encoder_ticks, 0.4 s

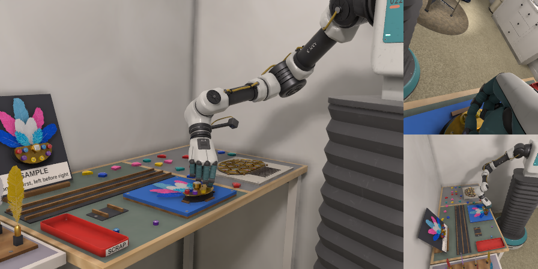R joints -16 54 100 87 -66 -73, 301 -381 46, 0 -1 -100, 33 94 -1, 0, tips 17 40 106, 19 51 107, 6 43 72, -10 40 64, -21 39 57. Torso joints 452. Base. Camera 843 558 391, -48 -86 -18, -88 48 4
1864,2663,3191,3041,1302,1217,0,17,40,106,19,51,107,6,43,72,-10,40,64,-21,39,57,452,0,0,2048

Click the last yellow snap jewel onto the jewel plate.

1882,2630,3160,3020,1283,1195,0,18,42,105,19,49,106,6,43,69,-10,40,62,-21,40,55,452,0,0,2048
